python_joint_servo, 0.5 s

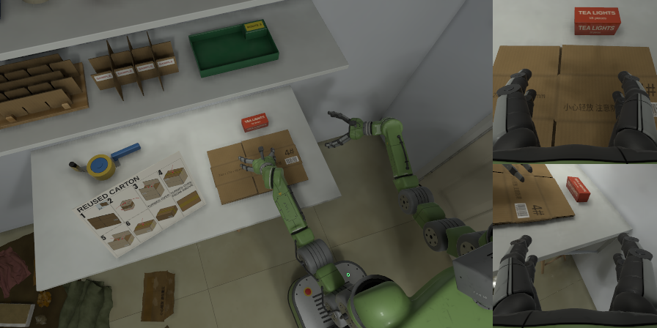R joints 11 28 20 54 78 -88 32, 742 -133 95, 53 67 -51, 84 -45 29, 126, tips 18 -74 147, 18 74 147, -18 74 147, -18 -74 147. L joints 5 2 63 37 25 -67 99, 737 225 70, 71 -5 -71, -7 -100 0, 126, tips 18 74 147, 18 -74 147, -18 -74 147, -18 74 147. Torso joints 663. Base. Camera 187 501 1335, 39 -16 -91, -35 -93 1
right.servo_j([0.194, 0.495, 0.347, 0.946, 1.365, -1.536, 0.550])
right.gripper.move(0.126)
right.move_thumb(0.018, -0.074, 0.147)
right.move_index(0.018, 0.074, 0.147)
right.move_middle(-0.018, 0.074, 0.147)
right.move_ring(-0.018, -0.074, 0.147)
left.servo_j([0.081, 0.031, 1.096, 0.654, 0.444, -1.174, 1.719])
left.gripper.move(0.126)
left.move_thumb(0.018, 0.074, 0.147)
left.move_index(0.018, -0.074, 0.147)
left.move_middle(-0.018, -0.074, 0.147)
left.move_ring(-0.018, 0.074, 0.147)
torso.move(0.663)
base.move(0.000, 0.000, 0.000)

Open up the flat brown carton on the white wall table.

right.servo_j([0.190, 0.496, 0.347, 0.945, 1.362, -1.533, 0.552])
left.servo_j([0.084, 0.039, 1.017, 0.638, 0.419, -1.067, 1.669])
